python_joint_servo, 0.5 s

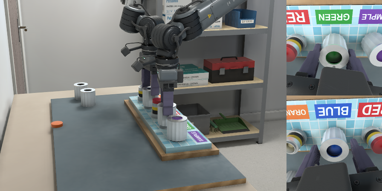R joints 13 9 -80 89 -57 -74 -53, 141 50 111, 3 0 -100, -15 99 0, 64. L joints -45 -8 1 113 12 -68 151, 141 240 105, -1 0 -100, 19 98 0, 53. Torso joints 748. Base. Camera 467 1295 474, -22 -93 -29, -97 24 -1
right.servo_j([0.235, 0.164, -1.405, 1.547, -0.993, -1.295, -0.918])
right.gripper.move(0.064)
left.servo_j([-0.784, -0.140, 0.024, 1.970, 0.218, -1.178, 2.630])
left.gripper.move(0.053)
torso.move(0.748)
base.move(0.000, 0.000, 0.000)

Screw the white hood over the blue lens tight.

right.servo_j([0.232, 0.156, -1.388, 1.514, -1.005, -1.267, -0.929])
right.gripper.move(0.047)
left.gripper.move(0.046)
